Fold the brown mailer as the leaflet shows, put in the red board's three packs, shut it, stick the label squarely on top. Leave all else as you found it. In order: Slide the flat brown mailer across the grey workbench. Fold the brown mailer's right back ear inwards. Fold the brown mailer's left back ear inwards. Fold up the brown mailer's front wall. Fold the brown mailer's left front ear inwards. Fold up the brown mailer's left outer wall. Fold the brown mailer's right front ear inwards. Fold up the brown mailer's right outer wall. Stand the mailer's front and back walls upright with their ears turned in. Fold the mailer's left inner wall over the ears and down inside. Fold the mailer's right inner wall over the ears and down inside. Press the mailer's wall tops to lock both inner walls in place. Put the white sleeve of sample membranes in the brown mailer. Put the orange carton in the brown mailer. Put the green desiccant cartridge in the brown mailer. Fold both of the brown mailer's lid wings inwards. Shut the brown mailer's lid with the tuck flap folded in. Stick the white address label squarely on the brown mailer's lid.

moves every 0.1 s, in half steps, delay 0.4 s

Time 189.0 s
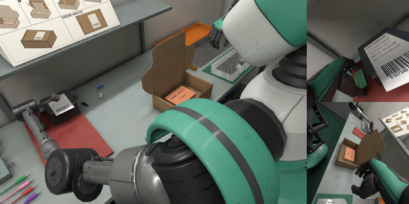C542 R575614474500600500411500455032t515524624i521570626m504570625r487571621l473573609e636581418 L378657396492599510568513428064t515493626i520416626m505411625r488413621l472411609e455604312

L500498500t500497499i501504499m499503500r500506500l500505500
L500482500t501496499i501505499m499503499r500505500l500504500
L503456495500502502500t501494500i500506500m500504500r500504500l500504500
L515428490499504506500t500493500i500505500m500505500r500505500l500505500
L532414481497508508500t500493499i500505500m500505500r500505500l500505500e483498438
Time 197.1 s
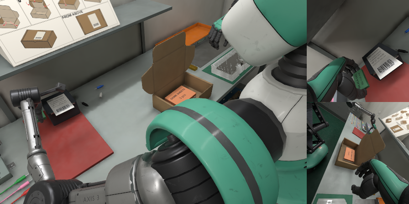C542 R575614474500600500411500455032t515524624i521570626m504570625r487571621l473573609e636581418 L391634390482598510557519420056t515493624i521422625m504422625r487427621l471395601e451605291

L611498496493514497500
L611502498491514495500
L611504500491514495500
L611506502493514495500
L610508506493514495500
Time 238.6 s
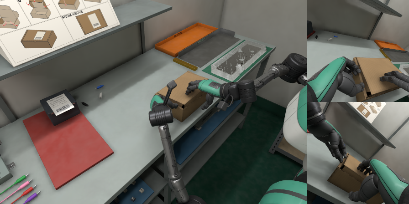C542 R542644412470591528434459563073t514505624i521592625m504593625r487589621l472590609e641622435 L516644409559559555573490432031t515476624i521431625m504430625r488430622l472428609e527677313

R500520500i500497500m500493500 L500514498
R500522500i500499500 L497506496
R500520500 L493496493
R500516500m500495500 L488482486i498503500
R500512500 L483464480i500499500
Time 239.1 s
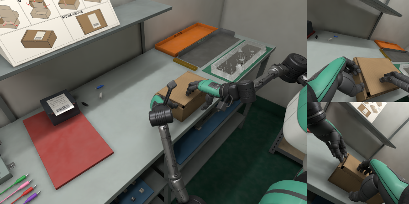C542 R542645412470591528434459563069t514505624i521588625m504590625r487589621l472590609e641622435 L516644409559559555573490432031t515476624i521431625m504430625r488430622l472428609e527677313

R500514500m500495500 L474452472i501497501
R498516502 L467450466i502497500
R498516502 L476468475
L491490491
hold
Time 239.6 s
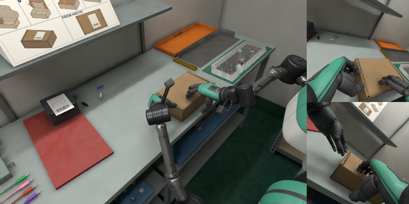C542 R542648412470591528434459563068t514505624i521587625m504589625r487589621l472590609e641624435 L514640406560560553572488432030t515476624i519434625m504430625r488430622l472428609e525674314

Rm500493500
hold
Rm500493501
Ri501501501m500492501 L498502502
L497504505
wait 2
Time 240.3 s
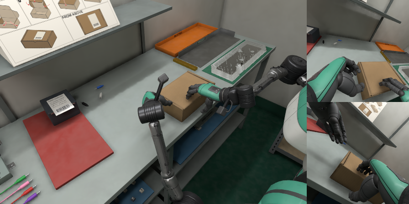C542 R542649412469591529434458562069t514505624i521587625m504589624r487589621l472590609e641624435 L509633402560560553572488432031t515476624i521431625m504430625r488430622l472428609e522670313

hold
Rm500491501 Lt500501501i500498501m500501500
Ri499499499 Lt500508502i499489502m500508496r500505497l500501500
Lt500521502i497479502m501519479r501521485l503514495
R498516502m501491501 Lt500526500i495471498m502524460r502527467l507530480
Lt500525497i495479497m502515459r502522455l506530462
Lt500516497i497486497m501504477r501507465l504515462
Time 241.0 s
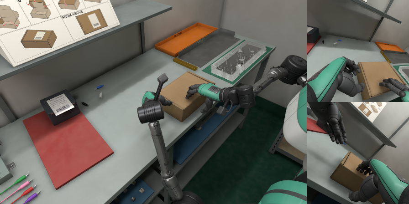C542 R542649412469591529434458562069t514505624i522588626m504589625r487589621l472590609e641624436 L509634402560560553572488432033t515477625i521429626m504431625r488430622l472428609e522670313

Rm500491500 Lt500509498m500502492r500501481l500502474
Lm500501496l500500491
Lr500500498l501500498
Lr500500499l500500498
Ll500499497
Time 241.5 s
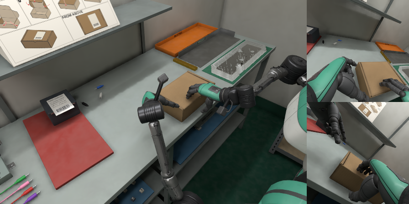C542 R542649412469590529434457562068t514505624i521587625m504589626r487589621l472590609e641624435 L509634402560560553572488432070t515510624i515396624m506456578r490460571l479462567e522670313

Rm500491500 Ll500500498
hold
hold
hold
hold
Rm501490500
hold
hold
hold
Rm500490500
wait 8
R500510500t501505500i500494500m500492500r500494500l500496500 L487502496500494514500t500490502i500510502
R500502500m500494500e502492500 L475504492500488528500t500485502i500516502
R498496500t500505500i500494500m500495500r500495500l500496500 L470504490501484534500t500486501i500515501
R500488500t500505500i500495500m500495500r500495500l500496500 L472504490501484536500t500490500i500511500
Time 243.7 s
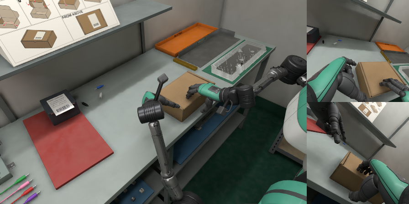C542 R542649412469590529434457562068t514505624i521587625m504588625r487589621l472590609e641624435 L509634402560560553572488432072t515512623i515394624m506457575r490460567l478461560e522670313

R500474500t500505500i500495500m500495500r500495500l500495500 L472502490501484536500t500491500i500511500
R500462502t500504500i500495500m500495500r500495500l500496500 L472504488501484536500t500490500i500511500
R500458500t500504500i500495500m500495500r500495500l500496500 L472504488501484534500t500490500i500511500
R503460504500498500500t500504500i500495500m500495500r500495500l500496500 L472506490499486535500t500492500i500505500
R514468528499486496500t500504500i500496500m500495500r500495500l500496500 L472506490499486535500t500491500i500505500e497502466
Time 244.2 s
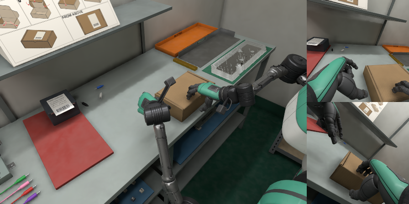C542 R542648412471591528433460563057t515511624i521581625m504585625r487582621l472584609e641623435 L502635400539571558580506440046t515496625i515413626m506457575r490460567l478461560e521670308

R528482555497472492500t500504500i500496500m500495500r500495500l500495500 L470506490499486536500t500500499i500505499m500500499r500499499
R534488570497466492500t500504500i500496500m500495500r500496500l500495500 L473506492499486536500t501492498i501513497m500500497r500499498l501499498
R535490572497466492500t500504500i501496500m500495500r500496500l500495500e585520516 L473508492499486536500t500500499i500501500m500499500r500499500l501500500
R534490570497466490500t500504500i501496500m500495500r500496500l500495500e578514509 L470508490499486535500t500492499i500504499m500499500r500500499l500500499
R534488568497466490500t500504500i500496500m500494500r500496500l500495500e567512504 L470506488499486535500t499501501i499495501m500500502r500500501l500500501
